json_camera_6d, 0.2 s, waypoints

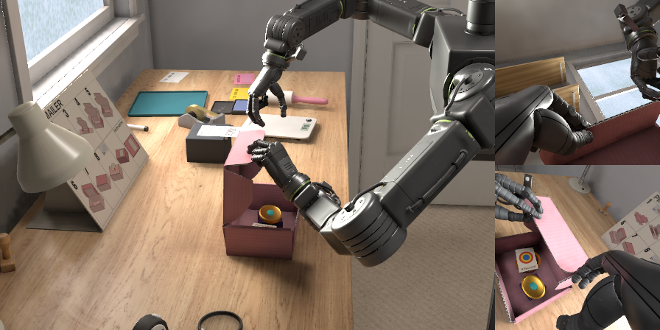R 57 -112 1646, 30 90 31, -90 37 -22, 44, tips 12 11 104, 20 68 105, 5 68 105, -8 34 55, -18 33 50. L 14 -27 1510, -73 -17 66, 16 90 40, 0, tips 17 -32 104, 21 -42 106, 5 -43 105, -8 -36 47, -19 -35 42. Base. Camera 1590, -2 -90 -43
{"right": {"position": [0.057, -0.112, 1.646], "rotation": [0.316, 0.214, -0.924, -0.901, 0.372, -0.221], "gripper": 0.044, "thumb": [0.012, 0.011, 0.104], "index": [0.020, 0.068, 0.105], "middle": [0.005, 0.068, 0.105], "ring": [-0.008, 0.034, 0.055], "little": [-0.018, 0.033, 0.050]}, "left": {"position": [0.014, -0.027, 1.510], "rotation": [0.665, -0.399, 0.631, 0.159, 0.902, 0.402], "gripper": 0.000, "thumb": [0.017, -0.032, 0.104], "index": [0.021, -0.042, 0.106], "middle": [0.005, -0.043, 0.105], "ring": [-0.008, -0.036, 0.047], "little": [-0.019, -0.035, 0.042]}, "base": [0.000, 0.000, 0.000]}

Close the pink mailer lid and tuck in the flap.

{"right": {"position": [0.034, -0.122, 1.631], "rotation": [0.106, 0.198, -0.974, -0.945, 0.324, -0.037], "gripper": 0.044, "thumb": [0.013, 0.012, 0.104], "index": [0.020, 0.068, 0.105], "middle": [0.005, 0.068, 0.105], "ring": [-0.008, 0.034, 0.055], "little": [-0.018, 0.033, 0.049]}, "left": {"position": [0.014, -0.027, 1.511], "rotation": [0.665, -0.399, 0.631, 0.160, 0.902, 0.401], "gripper": 0.000, "thumb": [0.022, -0.052, 0.095], "index": [0.016, -0.029, 0.100], "middle": [0.004, -0.037, 0.102], "ring": [-0.008, -0.036, 0.047], "little": [-0.018, -0.035, 0.042]}, "base": [0.000, 0.000, 0.000]}
